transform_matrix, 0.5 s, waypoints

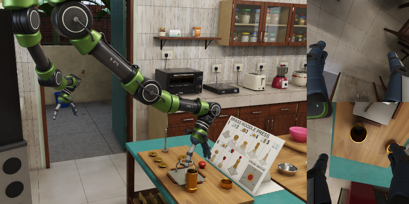R 586 -391 189, 0 0 -100, 100 0 0, 126, tips 0 -75 146, 12 74 147, -12 74 147. L 443 593 188, 0 0 -100, -100 0 0, 126, tips 0 75 145, 12 -74 147, -12 -74 147. Base. Camera -406 -1141 774, 66 70 -25, 73 -68 2
right matrix: 0.000 1.000 -0.001 0.586 1.000 0.000 0.000 -0.391 0.000 -0.001 -1.000 0.189; gripper: 0.126; thumb: 0.000 -0.075 0.146; index: 0.012 0.074 0.147; middle: -0.012 0.074 0.147
left matrix: 0.000 -1.000 -0.001 0.443 -1.000 0.000 -0.001 0.593 0.001 0.001 -1.000 0.188; gripper: 0.126; thumb: 0.000 0.075 0.145; index: 0.012 -0.074 0.147; middle: -0.012 -0.074 0.147
base: 0.000 0.000 0.000

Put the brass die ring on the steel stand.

right matrix: 0.000 1.000 -0.001 0.583 1.000 0.000 0.000 -0.389 0.000 -0.001 -1.000 0.191
left matrix: 0.000 -1.000 -0.001 0.441 -1.000 0.000 -0.001 0.595 0.001 0.001 -1.000 0.188
base: 0.020 -0.018 0.001
